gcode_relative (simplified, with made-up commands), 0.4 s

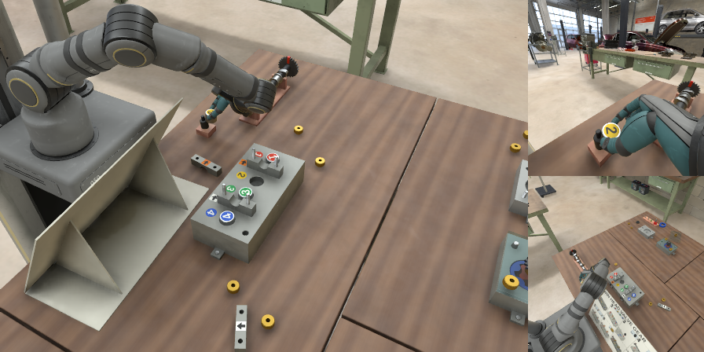R 271 287 917, -62 -26 -74, -39 92 0, 15, tips 13 20 104, 13 59 105, 6 37 56. Base. Camera 836 -501 1635, -33 63 -70, 88 47 0

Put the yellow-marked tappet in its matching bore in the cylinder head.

G91 G1 X-10.3 Y-4.6 Z-11.4 A0.0 B0.0 C0.0 S4.9
M100 (thumb) 0.3 1.1 -0.2
M100 (index) 0.1 -1.2 -0.4
